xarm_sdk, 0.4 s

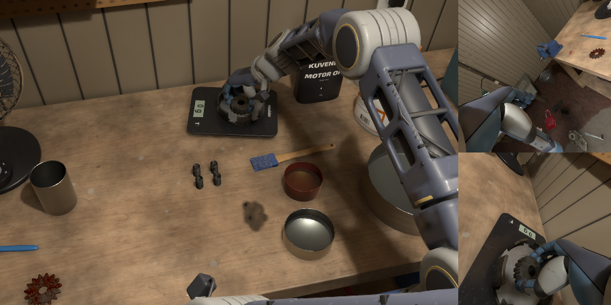R 342 -799 43, 0 0 -100, 72 -69 0, 43, tips 12 12 104, 18 68 105, 4 68 105, -11 64 103. L 630 -102 274, 0 0 -100, -100 0 0, 81, tips 13 10 103, 18 -89 104, 3 -89 105, -11 -90 102. Camera 557 51 857, -14 -64 -75, -98 21 0
right.set_servo_cartesian([342.0, -798.8, 43.3, -179.8, 0.0, 46.4])
right.set_gripper_position(458)
right.move_thumb(12.1, 11.9, 104.5)
right.move_index(18.0, 67.8, 105.4)
right.move_middle(3.5, 68.1, 105.4)
right.move_ring(-10.8, 64.2, 102.6)
left.set_servo_cartesian([630.3, -101.6, 273.6, 179.9, 0.0, -90.1])
left.set_gripper_position(850)
left.move_thumb(12.6, 10.3, 103.3)
left.move_index(17.8, -89.0, 104.3)
left.move_middle(3.4, -89.5, 105.3)
left.move_ring(-10.6, -90.1, 102.1)

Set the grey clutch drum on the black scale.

right.set_servo_cartesian([342.3, -798.5, 41.0, -179.9, 0.1, 46.4])
right.set_gripper_position(301)
right.move_thumb(14.0, 51.9, 89.6)
right.move_index(16.5, 43.7, 100.3)
right.move_middle(4.3, 54.6, 102.2)
right.move_ring(-9.9, 57.5, 101.3)
left.set_servo_cartesian([630.5, -101.5, 273.5, 179.9, 0.0, -90.0])
